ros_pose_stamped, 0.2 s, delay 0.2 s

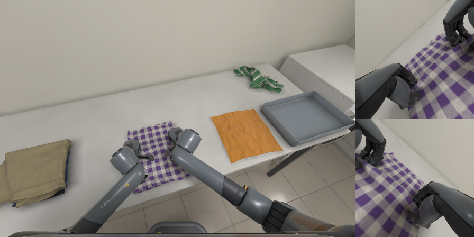R 504 14 817, 1 1 -100, 92 39 1, 15, tips 17 34 123, 25 65 124, 6 66 124, -14 63 121. L 448 191 816, 1 2 -100, -97 -22 -1, 9, tips 18 -38 121, 25 -61 123, 6 -65 124, -14 -62 121. Base. Head 0 52. Camera 124 0 1504, 62 0 -78, 0 -100 0
right_pose: {position: {x: 0.5045, y: 0.0145, z: 0.8166}, orientation: {x: 0.551, y: 0.835, z: 0.005, w: 0.002}}
right_gripper: {position: 0.0147}
right_thumb: {thumb_x: 0.0171, thumb_y: 0.0343, thumb_z: 0.1226}
right_index: {index_x: 0.0251, index_y: 0.0647, index_z: 0.1244}
right_middle: {middle_x: 0.0056, middle_y: 0.0663, middle_z: 0.1239}
right_ring: {ring_x: -0.0140, ring_y: 0.0629, ring_z: 0.1211}
left_pose: {position: {x: 0.4477, y: 0.1911, z: 0.8160}, orientation: {x: -0.782, y: 0.623, z: 0.001, w: 0.009}}
left_gripper: {position: 0.0086}
left_thumb: {thumb_x: 0.0177, thumb_y: -0.0381, thumb_z: 0.1213}
left_index: {index_x: 0.0248, index_y: -0.0613, index_z: 0.1235}
left_middle: {middle_x: 0.0056, middle_y: -0.0650, middle_z: 0.1238}
left_ring: {ring_x: -0.0139, ring_y: -0.0618, ring_z: 0.1213}
base: {forward: 0.0000, left: 0.0000, turn_left: 0.000}
head: {pan: -0.001, tilt: 0.902}

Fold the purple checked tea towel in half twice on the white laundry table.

right_pose: {position: {x: 0.5035, y: 0.0132, z: 0.8110}, orientation: {x: 0.551, y: 0.834, z: 0.000, w: 0.000}}
right_gripper: {position: 0.0007}
right_thumb: {thumb_x: 0.0185, thumb_y: 0.0455, thumb_z: 0.1193}
right_index: {index_x: 0.0250, index_y: 0.0569, index_z: 0.1224}
right_middle: {middle_x: 0.0056, middle_y: 0.0622, middle_z: 0.1232}
right_ring: {ring_x: -0.0141, ring_y: 0.0613, ring_z: 0.1211}
left_pose: {position: {x: 0.4468, y: 0.1921, z: 0.8112}, orientation: {x: -0.782, y: 0.624, z: 0.004, w: 0.007}}
left_gripper: {position: 0.0008}
left_thumb: {thumb_x: 0.0178, thumb_y: -0.0439, thumb_z: 0.1205}
left_index: {index_x: 0.0247, index_y: -0.0573, index_z: 0.1232}
left_middle: {middle_x: 0.0056, middle_y: -0.0615, middle_z: 0.1236}
left_ring: {ring_x: -0.0139, ring_y: -0.0594, ring_z: 0.1213}
base: {forward: 0.0001, left: 0.0000, turn_left: 0.000}
head: {pan: -0.003, tilt: 0.902}
